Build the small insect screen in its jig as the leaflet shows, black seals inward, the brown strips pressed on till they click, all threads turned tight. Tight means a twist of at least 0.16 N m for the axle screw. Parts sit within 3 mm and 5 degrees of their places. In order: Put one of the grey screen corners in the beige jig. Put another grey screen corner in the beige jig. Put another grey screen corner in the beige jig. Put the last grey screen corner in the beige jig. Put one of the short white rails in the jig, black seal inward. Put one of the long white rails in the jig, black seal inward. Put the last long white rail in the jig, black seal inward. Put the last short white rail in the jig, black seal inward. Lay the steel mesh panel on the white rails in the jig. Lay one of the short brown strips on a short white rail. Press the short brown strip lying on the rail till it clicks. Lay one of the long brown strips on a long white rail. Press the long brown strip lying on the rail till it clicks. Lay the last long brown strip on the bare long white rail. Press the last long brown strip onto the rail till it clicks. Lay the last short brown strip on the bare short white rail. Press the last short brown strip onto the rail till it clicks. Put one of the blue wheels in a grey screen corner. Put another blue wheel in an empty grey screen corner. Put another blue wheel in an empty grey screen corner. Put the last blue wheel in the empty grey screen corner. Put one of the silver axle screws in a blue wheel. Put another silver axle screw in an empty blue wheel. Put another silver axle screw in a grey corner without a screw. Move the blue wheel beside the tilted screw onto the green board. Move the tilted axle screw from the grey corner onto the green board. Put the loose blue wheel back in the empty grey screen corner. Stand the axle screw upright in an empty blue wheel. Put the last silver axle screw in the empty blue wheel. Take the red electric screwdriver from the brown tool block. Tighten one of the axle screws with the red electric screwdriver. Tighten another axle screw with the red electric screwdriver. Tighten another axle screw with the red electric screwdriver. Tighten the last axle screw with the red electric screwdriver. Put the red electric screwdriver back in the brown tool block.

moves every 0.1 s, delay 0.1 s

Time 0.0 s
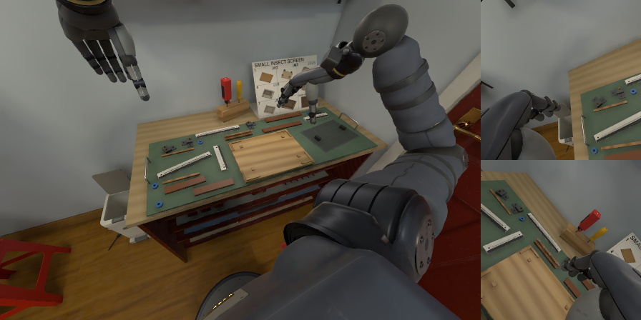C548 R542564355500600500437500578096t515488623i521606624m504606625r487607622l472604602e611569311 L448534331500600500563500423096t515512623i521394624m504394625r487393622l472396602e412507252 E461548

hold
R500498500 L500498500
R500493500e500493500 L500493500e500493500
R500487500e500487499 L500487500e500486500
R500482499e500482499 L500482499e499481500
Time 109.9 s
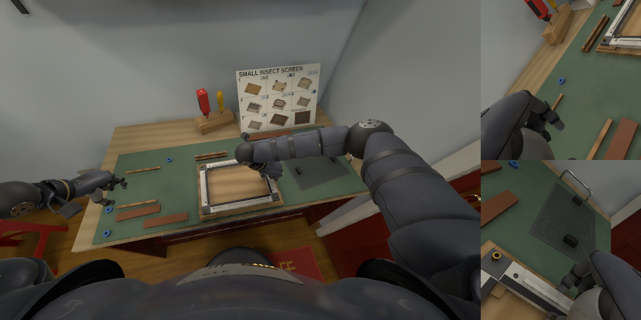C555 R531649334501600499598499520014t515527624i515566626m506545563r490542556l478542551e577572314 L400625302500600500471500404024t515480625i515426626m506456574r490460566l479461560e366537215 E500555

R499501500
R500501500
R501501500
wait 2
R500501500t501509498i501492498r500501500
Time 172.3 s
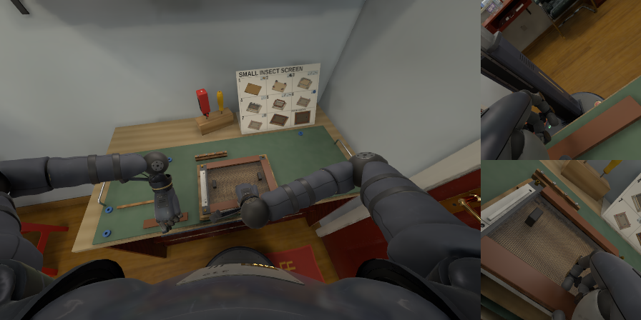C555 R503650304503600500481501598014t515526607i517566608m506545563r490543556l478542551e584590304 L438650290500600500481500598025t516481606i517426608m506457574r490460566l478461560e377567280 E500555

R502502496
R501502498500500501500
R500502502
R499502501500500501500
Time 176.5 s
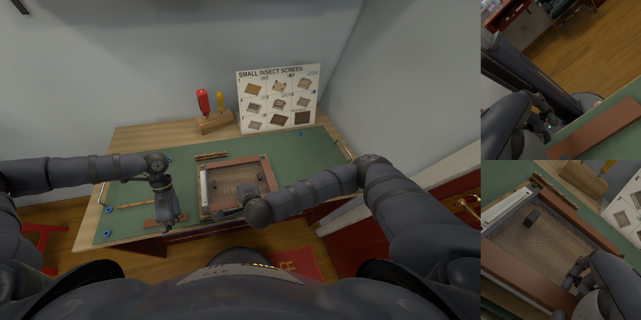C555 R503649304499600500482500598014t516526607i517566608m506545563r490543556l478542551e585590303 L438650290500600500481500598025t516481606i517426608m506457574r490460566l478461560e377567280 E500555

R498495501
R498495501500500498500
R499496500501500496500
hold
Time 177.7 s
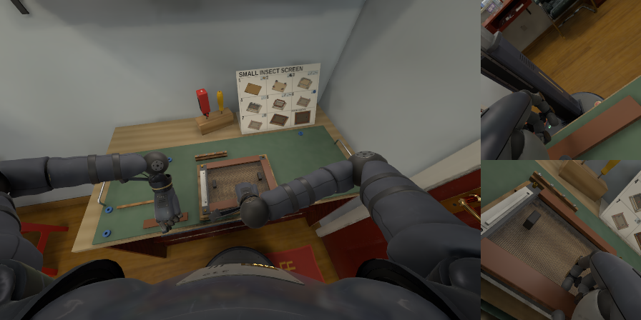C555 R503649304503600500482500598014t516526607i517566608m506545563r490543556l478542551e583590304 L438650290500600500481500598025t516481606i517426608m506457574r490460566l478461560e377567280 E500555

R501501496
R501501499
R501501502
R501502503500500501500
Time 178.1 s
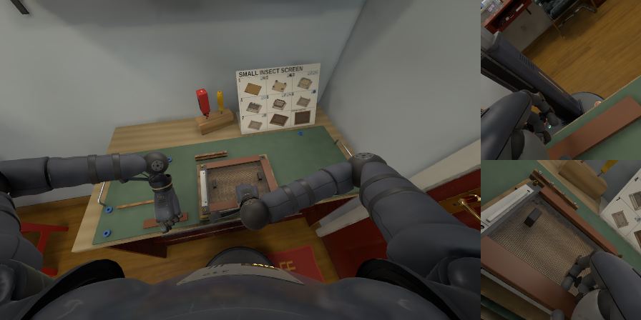C555 R503650304503600500483500598014t517526607i518566608m506545563r490543556l478542551e583591304 L438650290500600500481500598025t516481606i517426608m506457574r490460566l478461560e377567280 E500555

R501502502500500502500
R502501499499500502500
R502501497
R500501499500500501500
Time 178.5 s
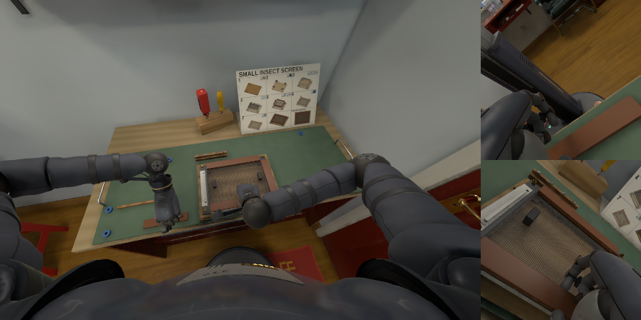C555 R503650304500600499483501598014t517526607i518566608m506545563r490543556l478542551e584591303 L438650290500600500481500598025t516481606i517426608m506457574r490460566l478461560e377567280 E500555

R499501502500500501500
R499500501500500501500
R500500498
R500500498
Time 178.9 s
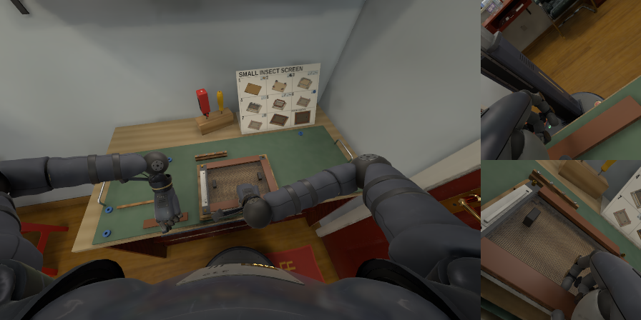C555 R503651304499600499483500598014t517526607i518566608m506545563r490543556l478542551e585591303 L438650290500600500481500598025t516481606i517426608m506457574r490460566l478461560e377567280 E500555

R500500500
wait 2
Rt500502499i500496498
Rt499500500i500499500
Rt500498500i500501500
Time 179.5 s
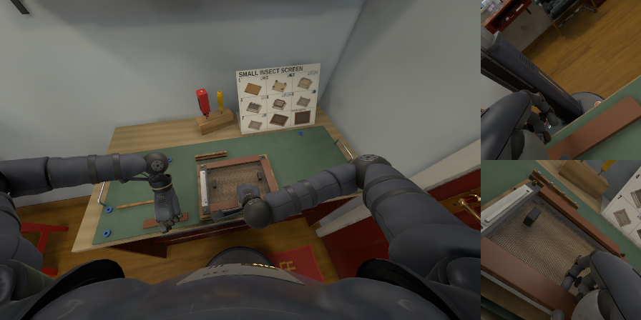C555 R503651304499600499483500598014t517526607i518566608m506545563r490543556l478542551e585591303 L438650290500600500481500598025t516481606i517426608m506457574r490460566l478461560e377567280 E500555

Rt500497500i500503500
Rt500496500i500504500
Rt500496500
Rt500499500i500503500m500499504r500498504l501498503
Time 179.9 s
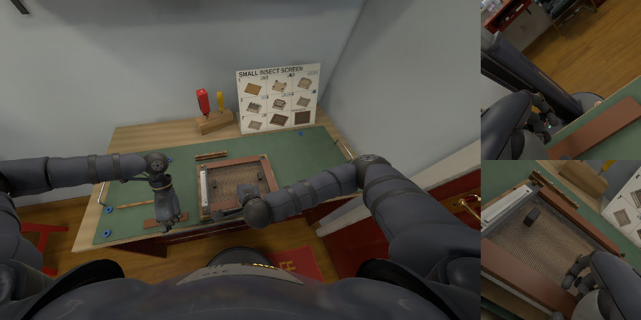C555 R503651304499600499483500598020t516522607i518570608m506545563r490543556l478542551e585591303 L438650290500600500481500598025t516481606i517426608m506457574r490460566l478461560e377567280 E500555

Ri499502499m500498507r500499503l500499503
R500498500i499501499m500498507r500498507l501498506
R500495500m500500506r500500504l500499503
R500493497t500500499m500501505r500500504e499496503
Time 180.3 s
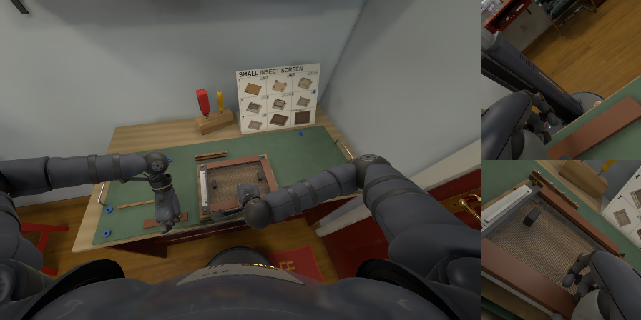C555 R503650304499600499483500598020t516521607i517572608m506542570r490541561l478540555e585591303 L438650290500600500481500598025t516481606i517426608m506457574r490460566l478461560e377567280 E500555

R500493492500499500500r500500502l500500502e498497503
R500496487r500500502e497501501
R501500484500499499500
R501504487r500499501l501500502
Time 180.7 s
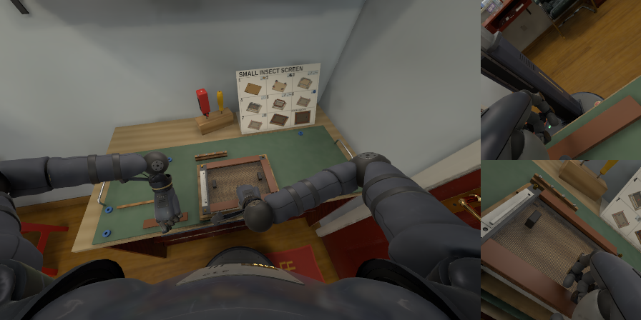C555 R503648301499600499482500598021t517522606i517572607m506543574r490541564l478540557e584591303 L438650290500600500481500598025t516481606i517426608m506457574r490460566l478461560e377567280 E500555

R501507494r500499501
R500509498
R500511499r500500501
R500513499r500500501
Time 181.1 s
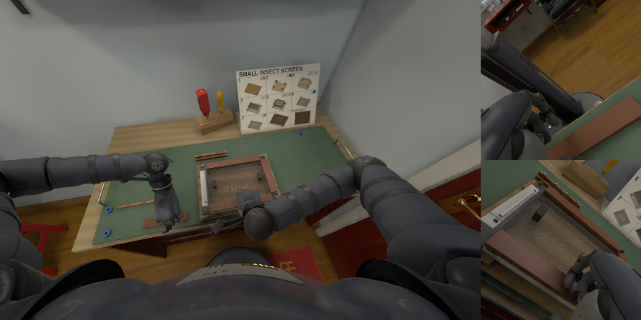C555 R503650298499600500481500598020t517522606i517571606m506543574r490540565l479539559e583593302 L438650290500600500481500598025t516481606i517426608m506457574r490460566l478461560e377567281 E500555

R501516498i499502504
R501516498i499502505
R501515497497499498500i499503507
R501515497i498504508
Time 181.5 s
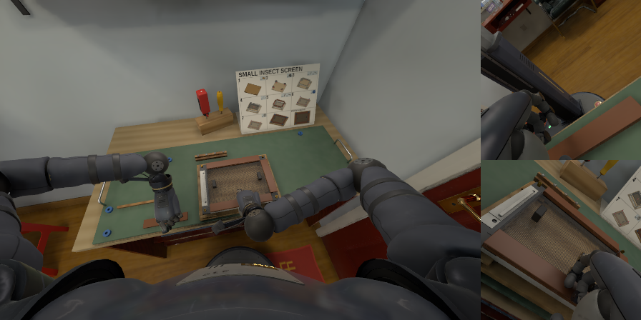C555 R503651299498600503482497598020t517522606i518570603m506543574r490540566l479540559e584594302 L438650290500600500481500598025t516481606i517426608m506457574r490460566l478461560e377567281 E500555

Ri498504509
Ri498505510
R501510497i498506510 L499504502
R501500497i498507510e497496503 L499512502
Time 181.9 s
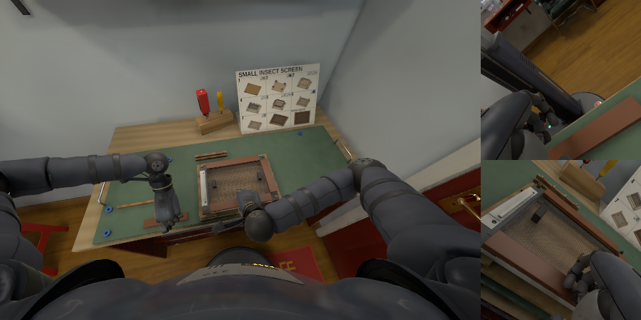C555 R503650299498600503481496598020t517522606i517570605m506543574r490540566l479540559e584594302 L438651290500600500481500598025t516481606i517426608m506457574r490460566l478461560e377567281 E500555

R501489498e497492506 L499516502
R501477499e497490507 L499514501
R501475500i500501500e498490506 L500510500
Ri501497495 L501507499
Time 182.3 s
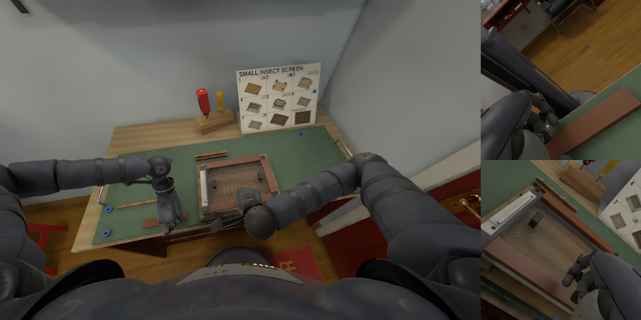C555 R503642297500600500481500598023t517522606i516576613m506543574r490540566l479540559e583590304 L438656290500600500481500598025t516481606i517426608m506457574r490460566l478461560e379570281 E500555

R500497500i501496494 L500505499
hold
hold
hold
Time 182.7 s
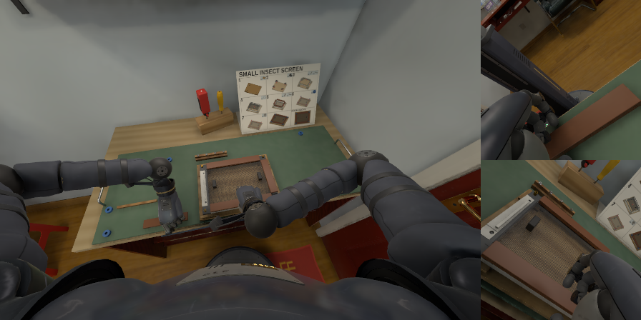C555 R503641297500600500481500598021t517521606i517572608m506543574r490540566l479540559e583589304 L438658290500600500481500598025t516481606i517426608m506457574r490460566l478461560e379570282 E500555

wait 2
Lt500497500i500505500
Lt501496500
Li501505500
Li501505500
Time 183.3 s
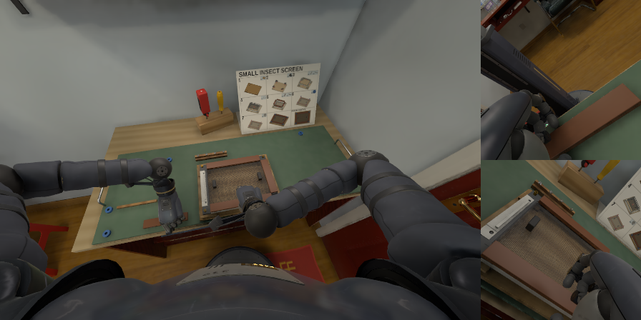C555 R503641297500600500481500598021t517521606i517572607m506543574r490540566l479540559e583589304 L438658290500600500481500598020t517478606i517430608m506457574r490460566l478461560e379570282 E500555

Lt500497500i500505500
Lt500497500i500505500
Lt500501499i500501499
Lt500499499i501503498m500500499r500500499l500499499
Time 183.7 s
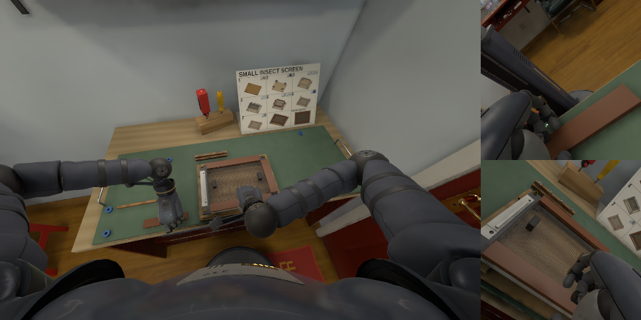C555 R503641297500600500481500598021t517521606i517572607m506543574r490540566l479540559e583589304 L438658290500600500481500598016t517476607i517434609m506457574r490460566l478461560e379570282 E500555

Lt500496498i501505497m500500497r500500497l501500497
Lt500494499i501506498l501499497
R502500502 Lm500500497r500500497
R511500515 Lt500495498i501507497m500500497r500500497l501500497
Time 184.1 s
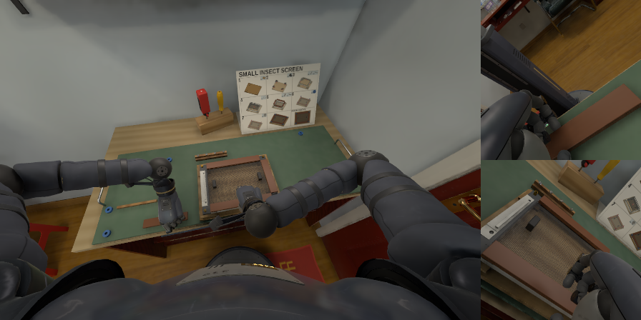C555 R503641297500600499481500598021t517521606i517572607m506543574r490540566l479540559e583589304 L438658290500600500481500598015t517475606i518434608m506457571r490460563l479461557e379570282 E500555

R522500530 L501499500m500500497l500500498
R530501538e540475492 L501492500m500500497r500500497l500500498
R533501541e540473489 L501484500500499500500m500500497r500499497l500500498
R533500542e536474487 L501480501500495500500
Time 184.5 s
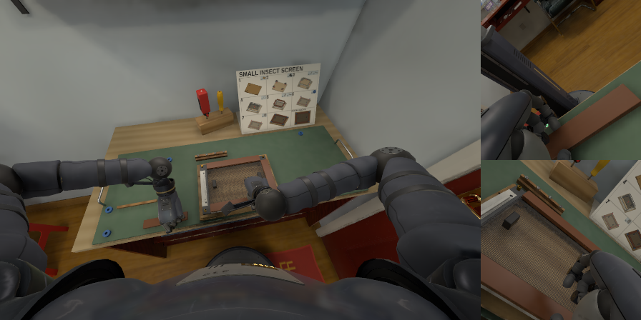C555 R513642311500600499481501598021t517521606i517572607m506543574r490540566l479540559e599580301 L438655290500600500481500598014t517474607i517434608m506457567r490460560l479460554e378569281 E500555

R532499542 L501478502501490500500m500500497r500499498l500499498
R532500542 L502479504501486500500
R532500542 L505481507500483500500
R532500542e516484490 L508485512500482500500i501508497m500499499r500499499l500499499
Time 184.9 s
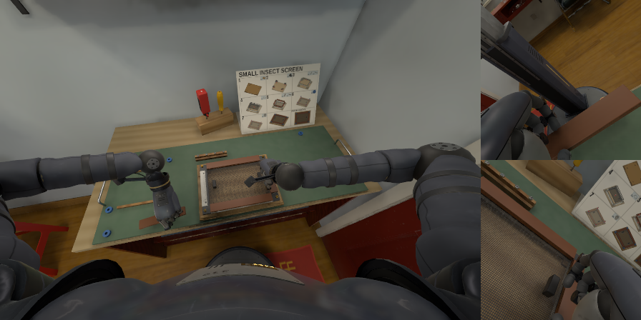C555 R528642329500600499481501598021t517521606i517572607m506543574r490540566l479540559e612571295 L439646292500600501464499593014t517474607i517434608m506457564r490459557l478459552e375565277 E500555

R532500542e513485492 L510489514500482500500
R532501542e510489493 L511492516501482500500
R532501542501501500500e506491496 L511494516501482500500m500499499r499499499
R532500542e504491498 L512496516501482500500
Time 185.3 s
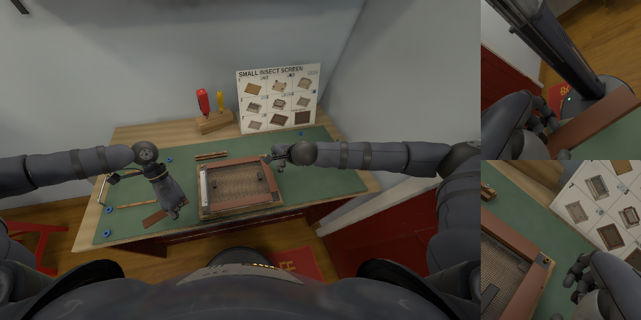C555 R542642348500600499481501598021t517521606i517572607m506543574r490540566l479540559e616565292 L444642298499600501440498580015t517474607i517434608m506456563r490458557l478459551e374564276 E500555

R532500541e501491501 L512498517500482500500
R532500541 L512499517500482500500
R532500542 L512500517501482501500
R532500542 L512500517501483501500
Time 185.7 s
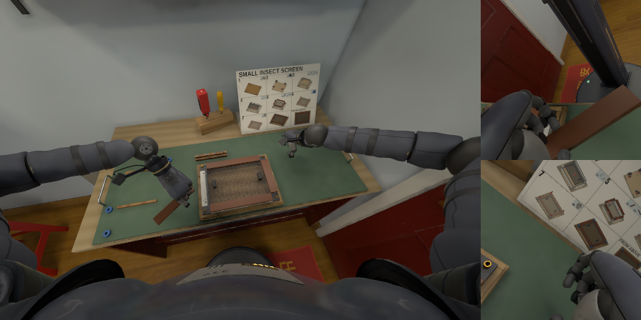C555 R554642364500600500481500598021t517521606i517572607m506543574r490540566l479540559e616563293 L448641304499600501422498563015t517474607i517434608m506455562r490457556l478459551e375564277 E500555

R532500542 L512500516501483500500
R532500542 L512500516501482500500e502498504
R532501541 L512500517501482500500
R532503541 L512499518500482500500
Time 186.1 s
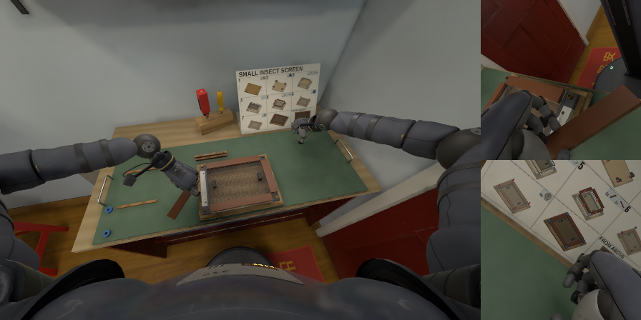C555 R570642386500600500481500598021t517521606i517572607m506543574r490540566l479540559e610562299 L454641313497600502407496537015t517474607i517434608m506455562r490457556l478459551e376564280 E500555

R530508539 L512500517500482500500
R523517530 L512500517501482501500
R515523519 L512500516501482501500
R507516508 L512502515500482500500
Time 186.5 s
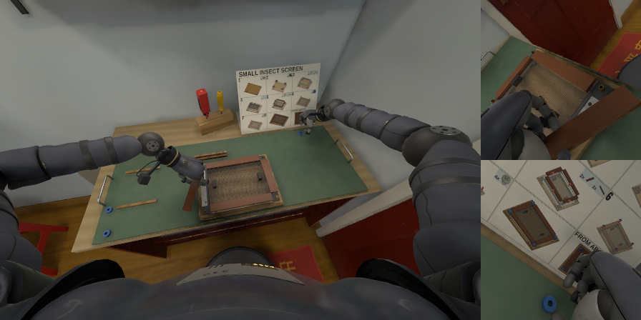C555 R581647400499600500481500598021t516521606i517572607m506543574r490540566l479540559e599571304 L459641321495600501401495510015t517474607i517434608m506455562r490457556l478459551e378565282 E500555

R502506502 L511505515500483500500
L508511511501485501500e506500508
L505515506501487501500
L502511503500492500500
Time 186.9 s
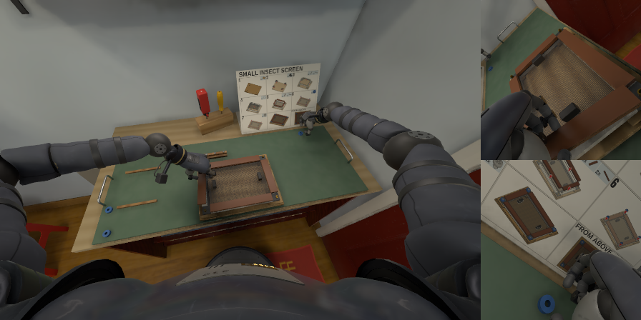C555 R582650402500600500481500598021t516521606i517572607m506543574r490540566l479540559e597573305 L464644326494600500401495485015t517474607i517434608m506455562r490457556l478459551e381565286 E500555

hold
hold
hold
hold
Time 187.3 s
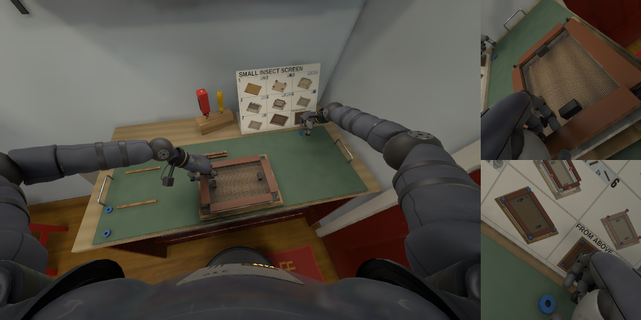C555 R582650402500600500481500598021t516521606i517572607m506543574r490540566l479540559e597573305 L464646327495600500402495481015t517474607i517434608m506455562r490457556l478459551e381566286 E500555

L500503500501501499500
L500506500501502499500
L499506499
L500504499
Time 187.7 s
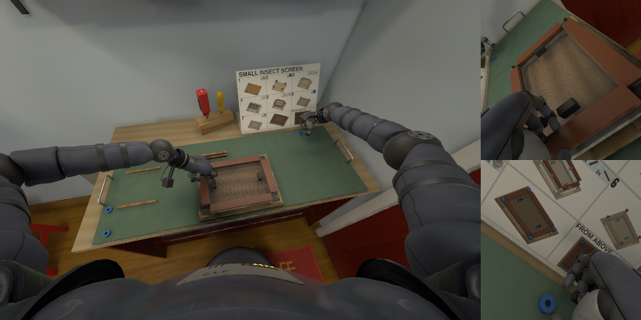C555 R582650402500600500481500598021t516521606i517572607m506543574r490540566l479540559e597573305 L464648327496600501402496482015t517474607i517434608m506455562r490457556l478459551e381567286 E500555

L497502499
L496501499
L498501500501500500500
L502501502
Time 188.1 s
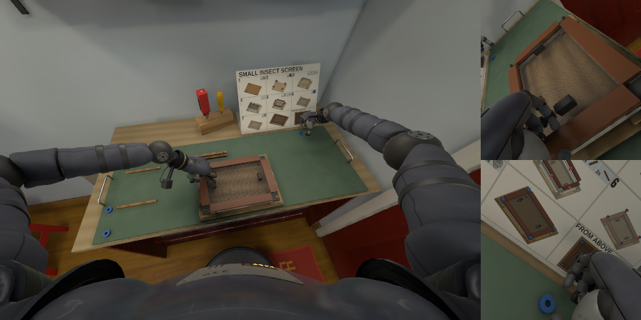C555 R582650402500600500481500598021t516521606i517572607m506543574r490540566l479540559e597573305 L463649327496600501402496482015t518474607i517434608m506455562r490457556l478459551e380567285 E500555

L503502502498500500500
L502502502496500499500
L499502502497500499500
L497501500
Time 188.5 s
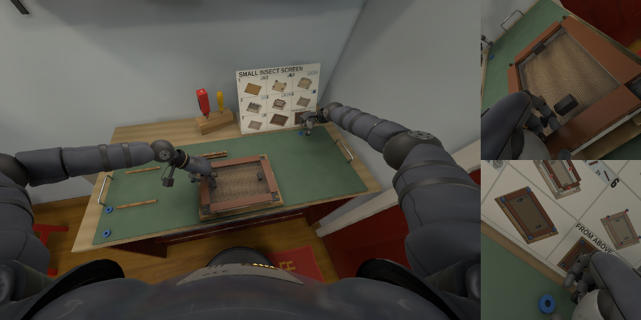C555 R582650402500600500481500598021t516521606i517572607m506543574r490540566l479540559e597573305 L463650327497600497402496483015t517474607i517434608m506455562r490457556l478459551e382568286 E500555

L499501500499500500500
L502501500498500500500
L501501500498500500500
L499500499
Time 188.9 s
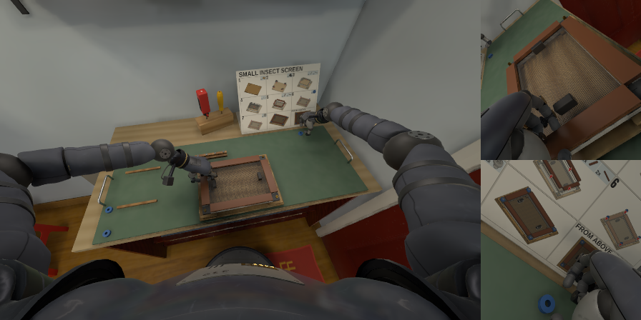C555 R582650402500600500481500598021t516521606i517572607m506543574r490540566l479540559e597573305 L463650327497600495402496483015t518474607i517434608m506455562r490457556l478459551e382569286 E500555

hold
hold
hold
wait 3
L500500499
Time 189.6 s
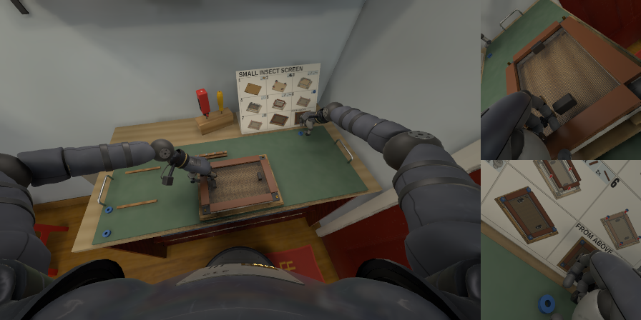C555 R582650402500600500481500598021t516521606i517572607m506543574r490540566l479540559e597573305 L463650327497600495402496483015t518474607i517434608m506455562r490457556l478459551e382569286 E500555

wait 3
Lt499498499i501504499
Lt500500499i500501500
Lt500502500i500499500
Lt500503500i500497500
Lt500504500i500496499
